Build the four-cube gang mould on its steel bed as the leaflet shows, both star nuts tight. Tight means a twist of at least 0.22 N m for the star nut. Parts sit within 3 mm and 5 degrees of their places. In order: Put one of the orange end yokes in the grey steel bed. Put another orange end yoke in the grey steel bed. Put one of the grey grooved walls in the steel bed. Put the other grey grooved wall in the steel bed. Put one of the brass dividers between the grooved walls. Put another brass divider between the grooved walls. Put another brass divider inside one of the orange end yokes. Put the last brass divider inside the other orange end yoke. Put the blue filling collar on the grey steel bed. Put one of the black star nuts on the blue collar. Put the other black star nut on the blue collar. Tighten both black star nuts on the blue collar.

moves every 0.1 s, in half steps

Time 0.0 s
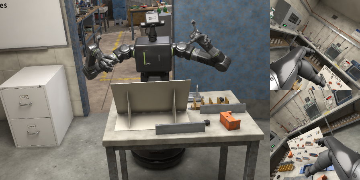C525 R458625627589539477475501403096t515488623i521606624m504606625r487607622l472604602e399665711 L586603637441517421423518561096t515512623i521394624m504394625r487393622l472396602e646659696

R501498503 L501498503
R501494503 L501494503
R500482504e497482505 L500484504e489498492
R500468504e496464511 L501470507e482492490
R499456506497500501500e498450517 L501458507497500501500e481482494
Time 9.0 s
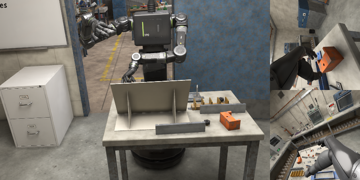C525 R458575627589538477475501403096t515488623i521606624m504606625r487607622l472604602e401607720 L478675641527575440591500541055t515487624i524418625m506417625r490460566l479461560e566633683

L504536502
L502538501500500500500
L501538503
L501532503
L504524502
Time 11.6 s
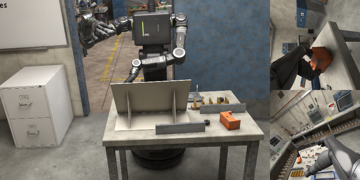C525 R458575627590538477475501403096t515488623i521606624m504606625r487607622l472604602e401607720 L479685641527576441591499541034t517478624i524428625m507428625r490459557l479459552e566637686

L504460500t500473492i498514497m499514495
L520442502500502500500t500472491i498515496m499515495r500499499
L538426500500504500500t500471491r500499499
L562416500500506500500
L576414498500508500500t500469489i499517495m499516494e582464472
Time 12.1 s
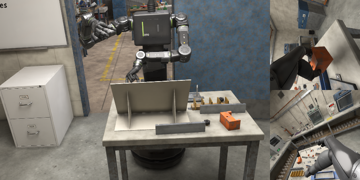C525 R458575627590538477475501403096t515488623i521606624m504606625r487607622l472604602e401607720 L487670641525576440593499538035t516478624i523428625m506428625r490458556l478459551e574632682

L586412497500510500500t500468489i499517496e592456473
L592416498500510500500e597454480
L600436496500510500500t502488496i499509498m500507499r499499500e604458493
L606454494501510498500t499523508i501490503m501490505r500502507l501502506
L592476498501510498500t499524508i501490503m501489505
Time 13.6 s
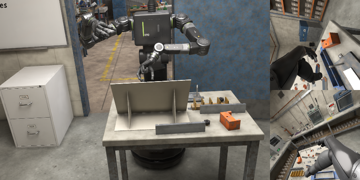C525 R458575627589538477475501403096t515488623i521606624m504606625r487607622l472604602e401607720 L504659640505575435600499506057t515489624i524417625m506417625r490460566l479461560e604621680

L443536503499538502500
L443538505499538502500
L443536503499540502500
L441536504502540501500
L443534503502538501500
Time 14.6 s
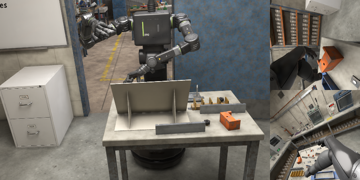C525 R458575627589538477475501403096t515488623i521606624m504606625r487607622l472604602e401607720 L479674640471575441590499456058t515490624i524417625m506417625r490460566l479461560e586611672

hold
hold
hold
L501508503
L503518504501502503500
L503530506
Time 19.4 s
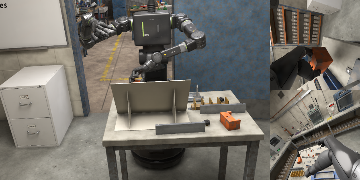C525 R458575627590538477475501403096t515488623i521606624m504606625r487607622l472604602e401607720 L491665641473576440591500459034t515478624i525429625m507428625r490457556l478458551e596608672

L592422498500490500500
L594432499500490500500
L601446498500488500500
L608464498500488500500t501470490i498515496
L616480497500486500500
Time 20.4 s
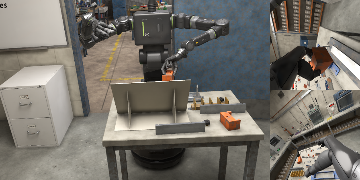C525 R458575627589538477475501403096t515488623i521606624m504606625r487607622l472604602e401607721 L547652638486576436598500479034t515478624i525429625m507428625r490457556l478458551e640593695

L616496497500486500500
L616498497500486500500
L616498497500486500500t502470490
L613502498501488498500
L604506497501490498500
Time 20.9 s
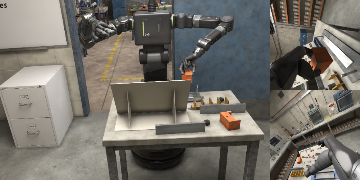C525 R458575627589538477475501403096t515488623i521606624m504606625r487607622l472604602e401607720 L576653637494576435600500490034t515478624i525429625m507428625r490457556l478458551e654591715

L586512497498490499500
L556520498498492499500
L530524500
L510520503
L503512504
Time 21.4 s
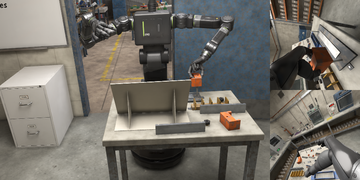C525 R458575627589538477475501403096t515488623i521606624m504606625r487607622l472604602e401607720 L587659636497576435600500495034t515478624i525429625m507428625r490457556l478458551e656592721

hold
Lt503469490
hold
L498494504
hold
L495496504501498503500
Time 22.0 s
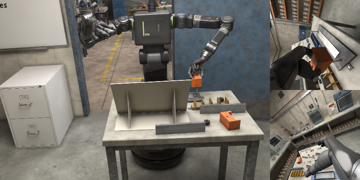C525 R458575627589538477475501403096t515488623i521606624m504606625r487607622l472604602e401607720 L587660636497576435600500495034t516478624i525429625m507428625r490457556l478458551e656593721

L495500504500494504500
L494504506500494504500
L495504504
L498504504499498502500
L499506502
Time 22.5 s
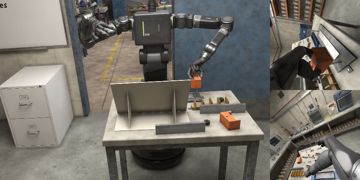C525 R458575627589538477475501403096t515488623i521606624m504606625r487607622l472604602e401607720 L586662636497576435600502498034t516478624i525429625m507428625r490457556l478458551e656593721

L500508504
L498506504
hold
hold
hold
hold
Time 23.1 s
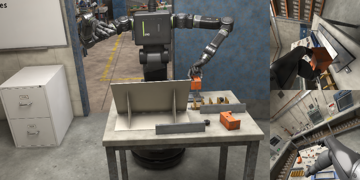C525 R458575627589538477475501403096t515488623i521606624m504606625r487607622l472604602e401607720 L586664636497576435600502499034t516478624i525429625m507428625r490457556l478458551e656594720

hold
L496492503
hold
hold
L495494504
hold
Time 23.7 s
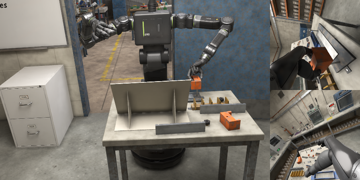C525 R458575627589538477475501403096t515488623i521606624m504606625r487607622l472604602e401607720 L586664636498576434600502499034t516478624i525429625m507428625r490457556l478458551e656594720

hold
L496500503
L496508503
L497520505
L497528505e495506488
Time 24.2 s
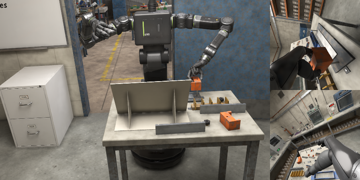C525 R458575627589538477475501403096t515488623i521606624m504606625r487607622l472604602e401607720 L586667636498575434600502499034t516478624i525429625m507428625r490457556l478458551e655595719

L497532505
L496532503
L497532505
L497532505
L497530505
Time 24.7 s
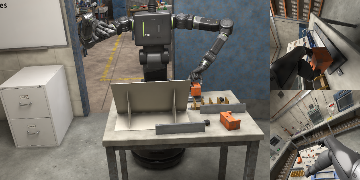C525 R458575627589538477475501403096t515488623i521606624m504606625r487607622l472604602e401607720 L586676636498575434600502499034t516478624i525429625m507428625r490457556l478458551e654599717

L498526504498500499500
L497520505
L496514503
L498508504
L498504504
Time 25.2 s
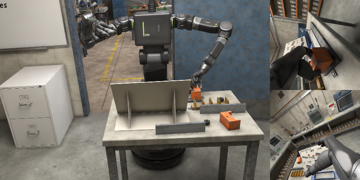C525 R458575627589538477475501403096t515488623i521606624m504606625r487607622l472604602e401607720 L586682636498575434600502499034t516478624i525429625m507428625r490457556l478458551e653603716

hold
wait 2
L496498503t501483496i498508498m499508498
Lt499500500i500501500m500501500
Lt500501500i500499500m500499500
Lt500501500i500498500m500498500
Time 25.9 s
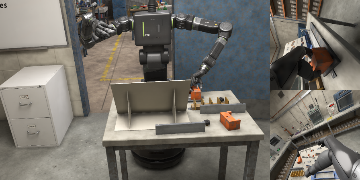C525 R458575627589538477475500403096t515488623i521606624m504606625r487607622l472604602e401607720 L586682636498575434600502499038t516481625i525429625m507428625r490457556l478458551e653603716

Li500497500m500497500
Lt500501500i500497500m500497500
L501498503t500506499i500493500m500493500r500500503l500502502
Lt499506499i499495500m499495500r500501504l500501503
Lt499503500r500503504l501502506
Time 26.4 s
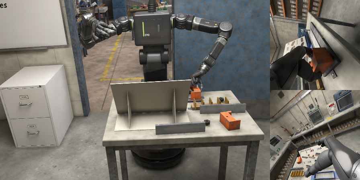C525 R458575627589538477475501403096t515488623i521606624m504606625r487607622l472604602e401607720 L586682636498575434600502499051t515487624i524421625m507421625r490458559l478459553e653603716

Lt500499500r500501505l500500504
L501494503r500501505l500500502
L501484503r500500504l500500502
L499468502
L499452502
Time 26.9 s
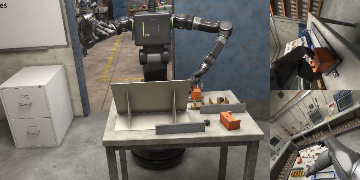C525 R458575627589538477475501403096t515488623i521606624m504606625r487607622l472604602e401607720 L586679637498575434600502499050t515486624i524421625m506420625r490460565l478460558e653601716

L499442502r500500501l500500501
L501440503
L499446502e507470508
L499460502l501501501
L500474500
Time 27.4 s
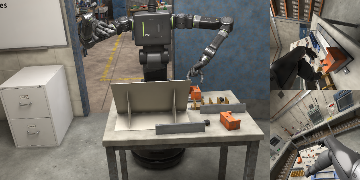C525 R458575627589538477475501403096t515488623i521606624m504606625r487607622l472604602e401607720 L586666636498575434600502499050t515486624i524421625m506420625r490460566l478460559e655593719

hold
hold
L499498502
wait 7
B500502499
B502509496
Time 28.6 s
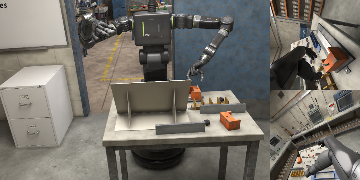C525 R458575627589538477475501403096t515488623i521606624m504606625r487607622l472604602e401607720 L586665636498575434600502499050t515486624i524421625m506420625r490460566l479461560e656593719

L502500501 B504518491
B505529487
B507538483
B509546479
B510553476
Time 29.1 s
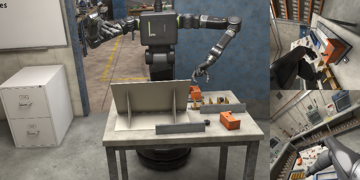C525 R467575626588538472470500405096t515488623i521606624m504606625r487607622l472604602e415607721 L595665629495575434600502494050t515486624i524421625m506420625r490460566l479461560e669593708

B511558474
B512561472
B513563470
B513564470
B513563471
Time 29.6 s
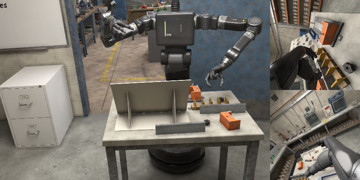C525 R484575622585538463460500408096t515488623i521606624m504606625r487607622l472604602e442607723 L612665612488575435599502484050t515486624i524421625m506420625r490460566l479461560e693593683

B512560473
B511556474
B510550477
B508543480
B506534484
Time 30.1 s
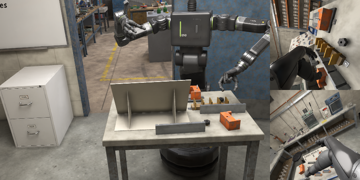C525 R500575617581538456452501412096t515488623i521606624m504606625r487607622l472604602e466607721 L626666595482575436597502475050t515486624i524421625m506420625r490460566l479461560e713593659

B505524489
B503515493
hold
hold
hold
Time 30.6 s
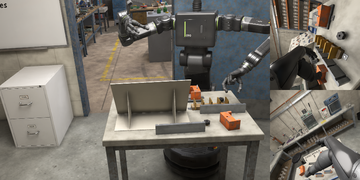C525 R503575616580538454450501413096t515488623i521606624m504606625r487607622l472604602e472607721 L629666591480575437596502472050t515486624i524421625m506420625r490460566l479461560e717593653

hold
hold
hold
hold
hold
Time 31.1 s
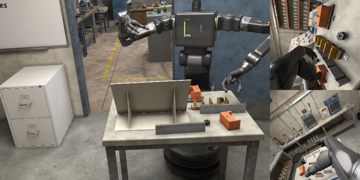C525 R503575616580538454450501413096t515488623i521606624m504606625r487607622l472604602e472607721 L629666591480575437596502473050t515486624i524421625m506420625r490460566l479461560e717593653

hold
L494500490500496500500t500504500i500496500m500496500
L488502473503492499500
L475506450504484497500
L464510428505478498500
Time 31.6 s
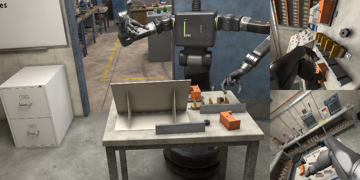C525 R503575616580538454450500413096t515488623i521606624m504606625r487607622l472604602e472607721 L627667586485576437598501478057t515489624i524417625m506417625r490460566l479461560e713593648

L457512413505474498500
L455514407505472498500
L456514405505470498500
L457514404505470498500
L459512407505472498500e414518453
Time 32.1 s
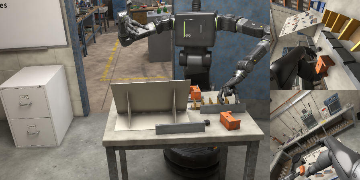C525 R503575616580538454450501413096t515488623i521606624m504606625r487607622l472604602e472607721 L616671562501580440600501503058t515490624i524417625m506417625r490460566l479461560e695598633

L461510417505476498500
L472506439504482500500
L481504460502486501500
L494502481
hold
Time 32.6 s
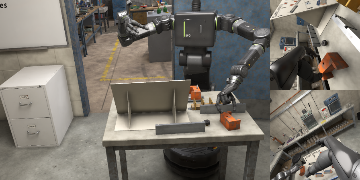C525 R503575616580538454450501413096t515488623i521606624m504606625r487607622l472604602e472607721 L609673548510582444598500517058t515490624i524417625m506417625r490460566l479461560e680600627

hold
hold
hold
hold
L502506501
L504518502
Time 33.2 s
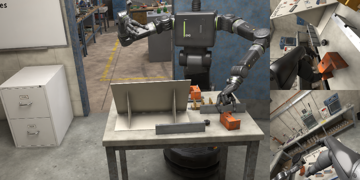C525 R503575616580538454450501413096t515488623i521606624m504606625r487607622l472604602e472607721 L609674548510582443598500517058t515490624i524417625m506417625r490460566l479461560e680600627

L504530502
L504536502
L504538502
L504534502
L501524503500500500500
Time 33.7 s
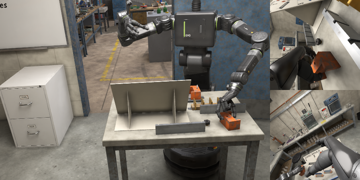C525 R503575616580538454450501413096t515488623i521606624m504606625r487607622l472604602e472607721 L610684548510582443598500517058t515490624i524417625m506417625r490460566l479461560e677605627

L501518503
hold
L501502503
hold
Lt500493500i500506500m500506500
Lt500487500i500511500m500511500
